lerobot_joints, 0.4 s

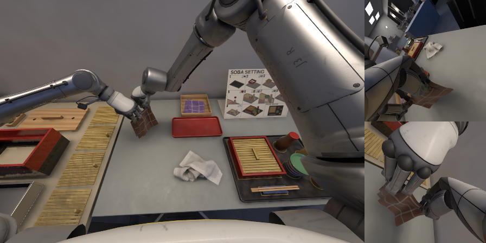R joints 120 14 -136 91 10 -8 117, 627 166 992, 22 -10 -97, 42 91 1, 0, tips 17 42 134, 24 57 135, 6 58 135, -11 53 131. L joints 53 70 -51 119 111 -63 -67, 539 207 993, 21 -10 -97, 42 91 -1, 0, tips 17 -42 134, 25 -57 136, 6 -57 135, -11 -52 131. Torso joints 758. Base. Head -3 50. Camera 133 -1 1452, 64 -3 -77, -5 -100 0
{"right_j1.pos": 119.9, "right_j2.pos": 14.4, "right_j3.pos": -136.1, "right_j4.pos": 91.3, "right_j5.pos": 10.1, "right_j6.pos": -7.8, "right_j7.pos": 116.9, "right_grip.pos": 0, "right_thumb_x.pos": 17.1, "right_thumb_y.pos": 41.7, "right_thumb_z.pos": 133.6, "right_index_x.pos": 24.0, "right_index_y.pos": 57.4, "right_index_z.pos": 134.8, "right_middle_x.pos": 6.3, "right_middle_y.pos": 57.8, "right_middle_z.pos": 135.1, "right_ring_x.pos": -11.1, "right_ring_y.pos": 53.0, "right_ring_z.pos": 131.4, "left_j1.pos": 53.5, "left_j2.pos": 70.0, "left_j3.pos": -50.8, "left_j4.pos": 119.4, "left_j5.pos": 110.9, "left_j6.pos": -62.9, "left_j7.pos": -66.7, "left_grip.pos": 0, "left_thumb_x.pos": 17.2, "left_thumb_y.pos": -42.2, "left_thumb_z.pos": 134.2, "left_index_x.pos": 24.6, "left_index_y.pos": -56.8, "left_index_z.pos": 135.6, "left_middle_x.pos": 6.0, "left_middle_y.pos": -56.8, "left_middle_z.pos": 135.0, "left_ring_x.pos": -11.1, "left_ring_y.pos": -52.0, "left_ring_z.pos": 131.4, "t1.pos": 758.1, "forward.pos": 0.0, "left.pos": 0.0, "turn_left.pos": 0.0, "pan.pos": -2.9, "tilt.pos": 50.0}

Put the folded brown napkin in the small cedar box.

{"right_j1.pos": 125.8, "right_j2.pos": 12.9, "right_j3.pos": -140.4, "right_j4.pos": 98.0, "right_j5.pos": 15.7, "right_j6.pos": -14.8, "right_j7.pos": 122.0, "right_grip.pos": 0, "right_thumb_x.pos": 18.1, "right_thumb_y.pos": 54.7, "right_thumb_z.pos": 129.4, "right_index_x.pos": 22.8, "right_index_y.pos": 50.1, "right_index_z.pos": 131.9, "right_middle_x.pos": 6.0, "right_middle_y.pos": 53.4, "right_middle_z.pos": 133.1, "right_ring_x.pos": -11.1, "right_ring_y.pos": 52.9, "right_ring_z.pos": 131.4, "left_j1.pos": 55.6, "left_j2.pos": 66.9, "left_j3.pos": -50.0, "left_j4.pos": 116.3, "left_j5.pos": 114.1, "left_j6.pos": -68.7, "left_j7.pos": -74.2, "left_grip.pos": 0, "left_thumb_x.pos": 17.2, "left_thumb_y.pos": -48.6, "left_thumb_z.pos": 132.2, "left_index_x.pos": 24.1, "left_index_y.pos": -53.8, "left_index_z.pos": 134.1, "left_middle_x.pos": 5.9, "left_middle_y.pos": -55.3, "left_middle_z.pos": 134.7, "left_ring_x.pos": -11.1, "left_ring_y.pos": -51.9, "left_ring_z.pos": 131.3, "t1.pos": 758.1, "forward.pos": 0.2, "left.pos": -0.1, "turn_left.pos": 0.0, "pan.pos": -2.8, "tilt.pos": 50.0}
